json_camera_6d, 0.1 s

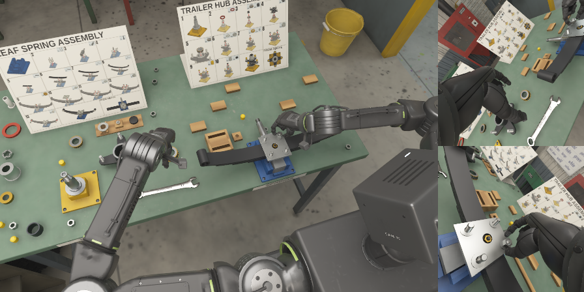R 201 -39 1028, -8 45 89, -74 -62 24, 9, tips 3 25 105, 21 55 106, 6 37 59, -8 35 53, -18 35 48. L -134 16 849, -3 49 87, -14 86 -48, 45, tips 13 0 104, 13 -79 106, 6 -37 62, -8 -34 55, -18 -33 50. Base. Camera 988, 3 -48 -88
{"right": {"position": [0.201, -0.039, 1.028], "rotation": [-0.664, 0.642, -0.384, -0.743, -0.624, 0.241], "gripper": 0.009, "thumb": [0.003, 0.025, 0.105], "index": [0.021, 0.055, 0.106], "middle": [0.006, 0.037, 0.059], "ring": [-0.008, 0.035, 0.053], "little": [-0.018, 0.035, 0.048]}, "left": {"position": [-0.134, 0.016, 0.849], "rotation": [0.990, 0.133, -0.044, -0.138, 0.864, -0.484], "gripper": 0.045, "thumb": [0.013, 0.000, 0.104], "index": [0.013, -0.079, 0.106], "middle": [0.006, -0.037, 0.062], "ring": [-0.008, -0.034, 0.055], "little": [-0.018, -0.033, 0.050]}, "base": [0.000, 0.000, 0.000]}

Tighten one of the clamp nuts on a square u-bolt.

{"right": {"position": [0.201, -0.039, 1.028], "rotation": [-0.664, 0.642, -0.384, -0.743, -0.624, 0.241], "gripper": 0.000, "thumb": [0.001, 0.032, 0.105], "index": [0.023, 0.048, 0.106], "middle": [0.006, 0.037, 0.061], "ring": [-0.008, 0.035, 0.054], "little": [-0.018, 0.035, 0.048]}, "left": {"position": [-0.134, 0.016, 0.849], "rotation": [0.990, 0.133, -0.044, -0.138, 0.864, -0.484], "gripper": 0.045, "thumb": [0.013, 0.000, 0.104], "index": [0.013, -0.079, 0.106], "middle": [0.006, -0.036, 0.061], "ring": [-0.008, -0.034, 0.054], "little": [-0.018, -0.033, 0.050]}, "base": [0.000, 0.000, 0.000]}
